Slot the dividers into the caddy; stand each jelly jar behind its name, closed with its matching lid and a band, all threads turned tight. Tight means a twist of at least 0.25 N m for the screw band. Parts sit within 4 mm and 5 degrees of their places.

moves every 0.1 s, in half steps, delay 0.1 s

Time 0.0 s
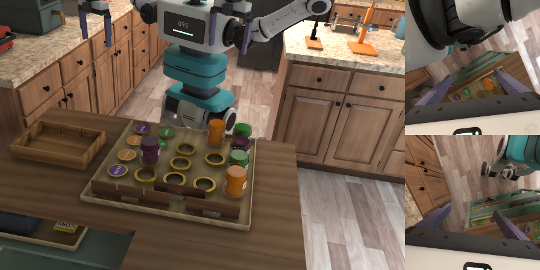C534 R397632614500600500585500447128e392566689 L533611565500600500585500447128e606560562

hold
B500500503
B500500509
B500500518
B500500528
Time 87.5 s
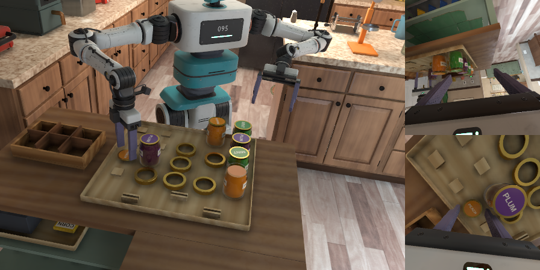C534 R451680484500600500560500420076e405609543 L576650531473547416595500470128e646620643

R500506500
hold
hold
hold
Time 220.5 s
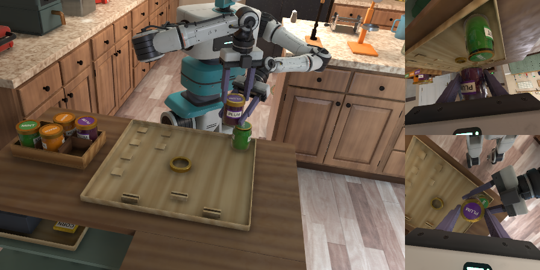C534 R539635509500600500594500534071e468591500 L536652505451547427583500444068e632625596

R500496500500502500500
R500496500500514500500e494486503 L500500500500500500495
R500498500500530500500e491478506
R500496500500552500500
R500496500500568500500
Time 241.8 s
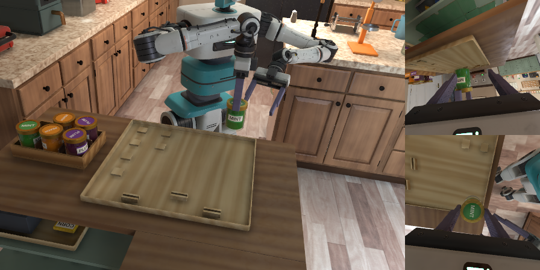C534 R540638509500600500499500600071e469591500 L556650522456547423587500450095e645625618

R491478497500430500500e489478506 L425504467500514500500
R494482499500448500500e492488503 L446504461500508500500
R496488501500468500500e496498501 L462502458500504500500
R498494500500484500500e498500500 L468504459
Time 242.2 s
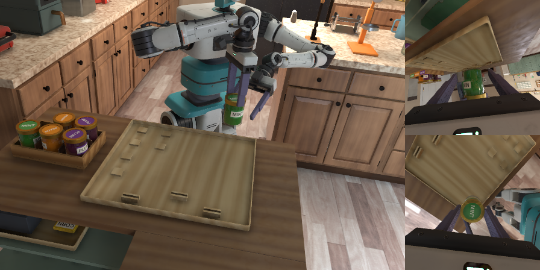C534 R539635509500600500459500591071e467588501 L542651513451547427583500444095e638625604

L471502461
R500498500 L478502465
L483502475
L492502487
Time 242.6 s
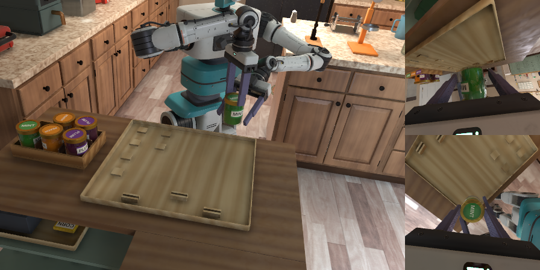C534 R539635509500600500457500590071e467588501 L537652505451547427583500444095e632626597

L497500496
hold
hold
L500500500500500500469
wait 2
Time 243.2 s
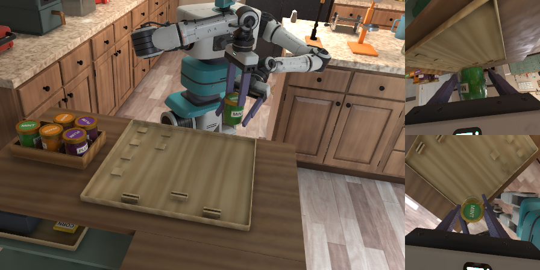C534 R539635509500600500457500590071e467588501 L536652505451547427583500444095e632626596

hold
hold
hold
R500496500500502500500
R500496500500514500500 L500500500500500500496
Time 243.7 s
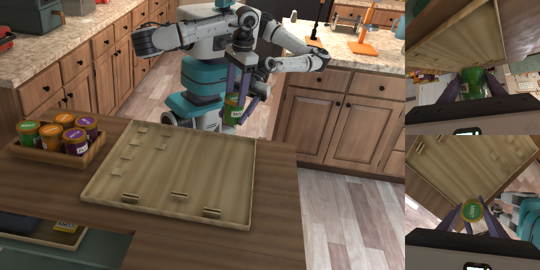C534 R539635509500600500458500591071e467588501 L536652505451547427583500444067e632626596

R500498500500532500500
R500498500500556500500 L500500502
R500496500500578500500
R500496500500588500500e495484505
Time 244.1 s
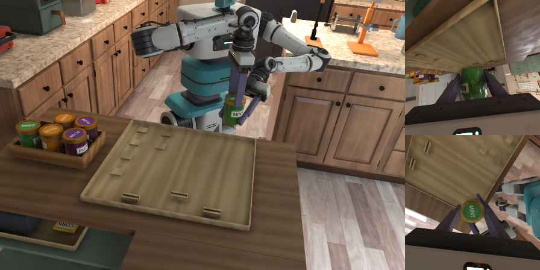C534 R539635509500600500498500600071e467588501 L536652505451547427583500444067e632626596

R500498500500592500500
R500496500498592500500
R500496498498592500500
R500498498500592500500e495486505
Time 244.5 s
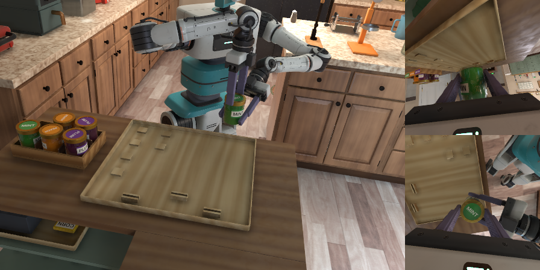C534 R539635509500600500563500577071e466585502 L536652505451547427583500444067e632626596

R500498498500594500500
R498496498498594500500
R500496498498592500500e495484507
R499496496498586500500 Le502496502
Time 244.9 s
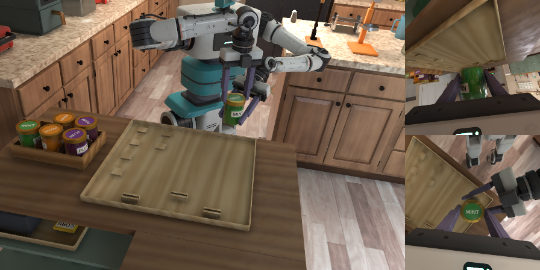C534 R539635509500600501598500519071e465582503 L536652505449547428582500443068e632625596

R499496496498582500500
R500496498500568500500 L502500500500494500506
R498498500500554500500 L502500500500496500500
R500498500500542500500 L504500499500496500505
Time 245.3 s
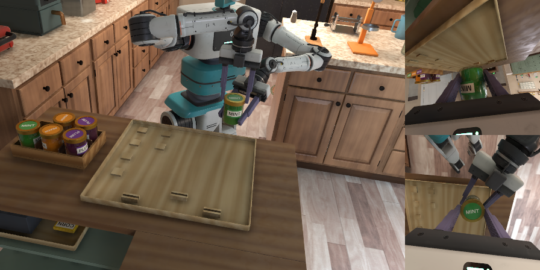C534 R539635509500600500595500470071e465580504 L536652505449547428582501442068e632624597

R500498500500528500500
R500498502502514502500
hold
hold
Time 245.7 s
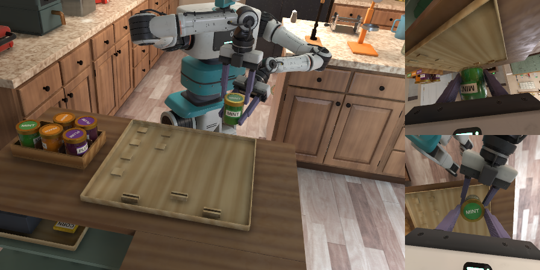C534 R539635509500600500591500459071e465580504 L536652505449547428582501443067e632624597

hold
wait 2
L502498500500496498528
hold
R498498500 L502498500498498500500
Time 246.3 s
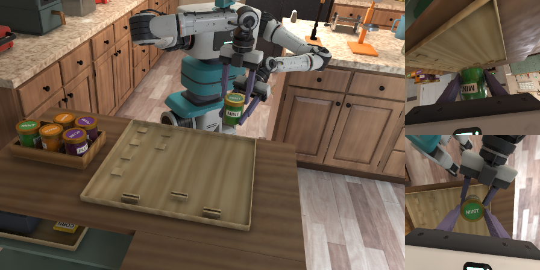C534 R539635509500600500591500459071e465580504 L536652505450547427582500443069e632624597

hold
hold
R500496500498498500500
hold
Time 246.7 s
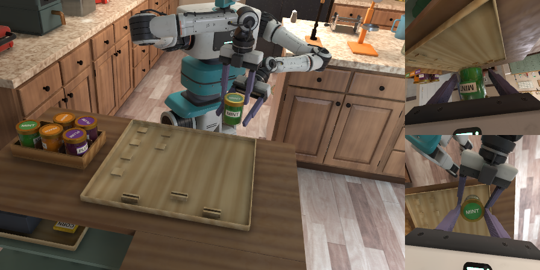C534 R539635509500600500591500458071e465580504 L537652505450547427583500444095e632625597

hold
hold
L511500518
R496498501500500498500 L523498539
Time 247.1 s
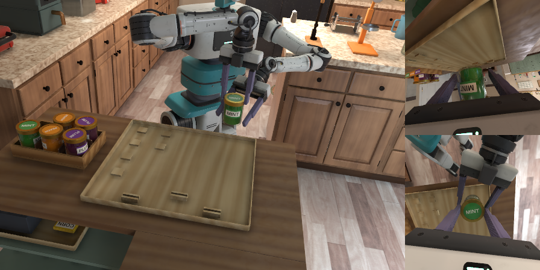C534 R539635509500600500591500458071e465580504 L538652507451547427583500444095e633625598

R474496501501502492500 L537494556
R444496496501504486500 L542494566
R407496492501508484500 L534494555
R379498491499512484500 L523494537
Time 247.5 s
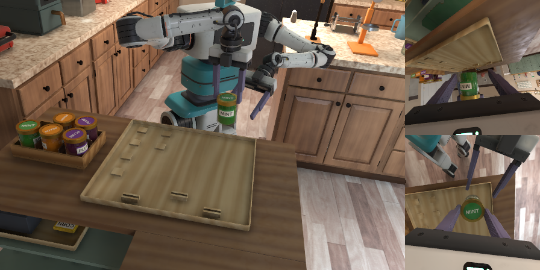C534 R527635508509600500589492455071e447586507 L546651519451547426583500444095e642625611

R366498491497514484500 L511496518
R362498492497516484500
R367498493496516491500
R373498494494516499500
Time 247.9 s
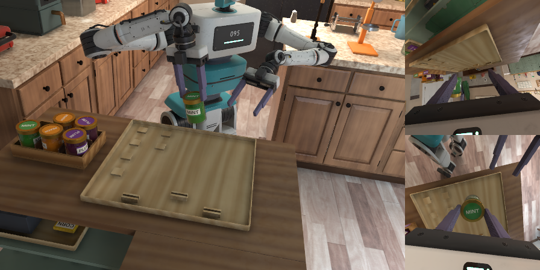C534 R497635506521598495581480445071e418604526 L548650522450547427583500444095e643625613

R379496495494514503500e451570570
R382496497495514505500e461564566
R393498495495514505500e462534572
R406498496495512505500e463506578 Le500494498
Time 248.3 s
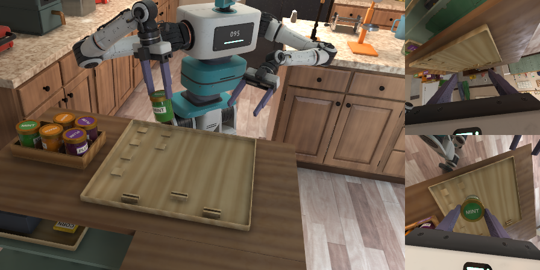C534 R471635506518598488575478438071e408616543 L548650521450547427583500444095e643625613

R410494496495512505500e469496577
R399494494495514505500e471494586
R387498494495514507500e476484592
R383496492497516509500e480462593
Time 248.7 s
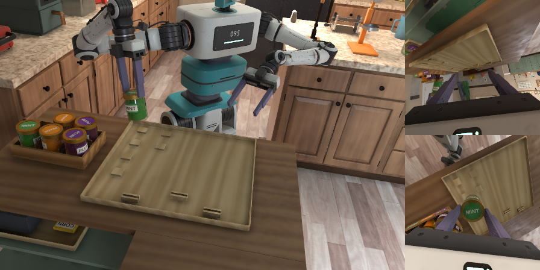C534 R448635505513598483569479431071e401615562 L548650521450547427583500444095e643624613

R384494488499516508500e488442590 Le500502500
R385494484502516510500e497422572
R387494482506516511500e503422548
R391494483506514509500e507432529
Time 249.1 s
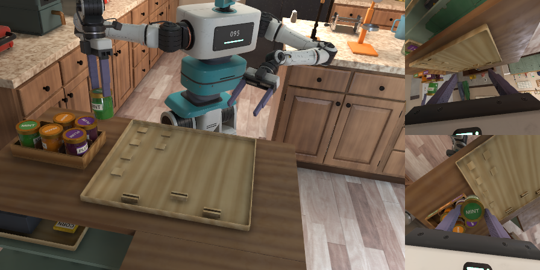C534 R423634502504599485562485423071e400600578 L548650522451547427583500444095e643624613

R402496487501512506500e507454519
R430498492499510504500
R459498495
R483498497500502502500
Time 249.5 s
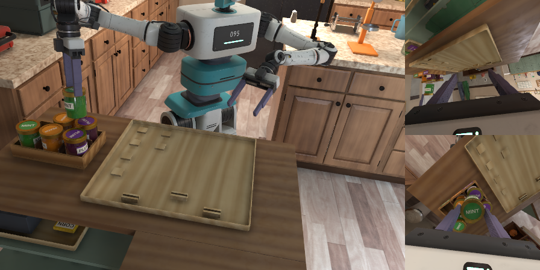C534 R406634500500599485557487419071e401594580 L548650521451547427583500444095e643624613

R498498498
hold
hold
hold
R482496503502500500500
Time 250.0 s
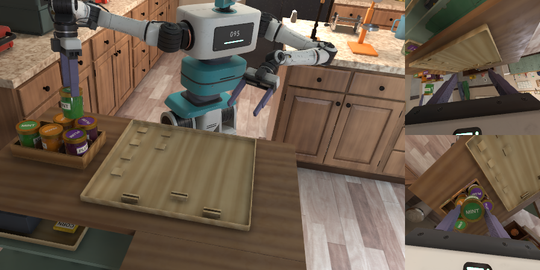C534 R406634500500599485556488418071e401594580 L548650521451547427583500444095e643624613

R459494509506500499500
R426490515510500500500
R402488520513500502500e508462488
R398490520513500502500e509460482
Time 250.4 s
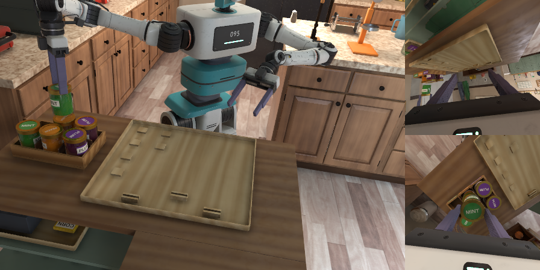C534 R390633503501600493557494418071e402589578 L548650521451547427583500444095e643624613

R408494520513500502500e507470472
R437514513509500503500e507474484
R467532506e501490496
R487538504e497508505
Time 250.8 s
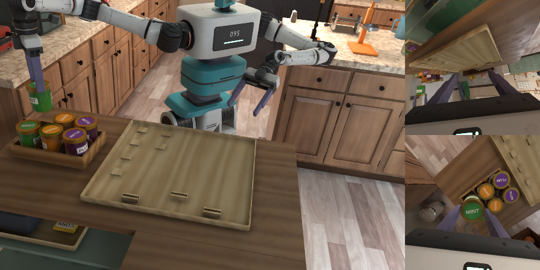C534 R376636506500600499557499418071e403585574 L548650521451547427583500444095e643624613

R496538503
R500538502
R502538500502500500500
R502536500
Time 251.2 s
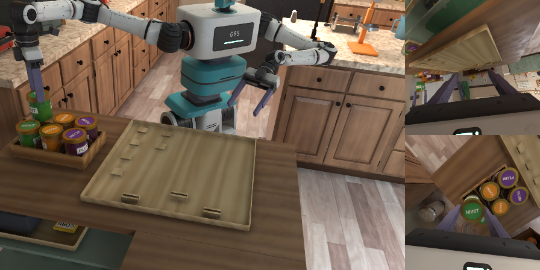C534 R375646506500600500556500417071e402589576 L548650521451547427583500444095e643624613

R502536500
R500536502
R500534502
R500532500
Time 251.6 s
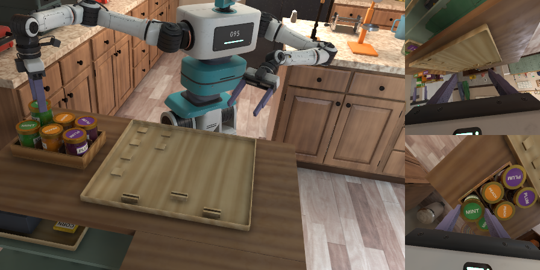C534 R375655506500600500557500418071e402592577 L548650521451547427583500444095e643624613

R500532500
R502526500
R502516500
R500508502
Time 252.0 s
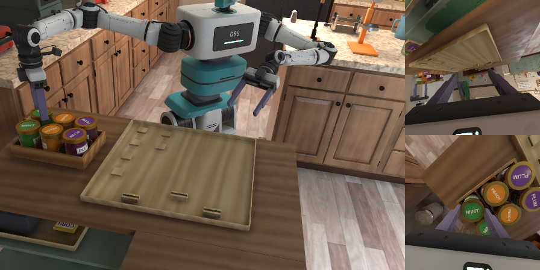C534 R375661506500600500557500418071e401594577 L548650521451547427583500444095e643624613

R500504502
hold
R500500500
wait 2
R500500500500500500510
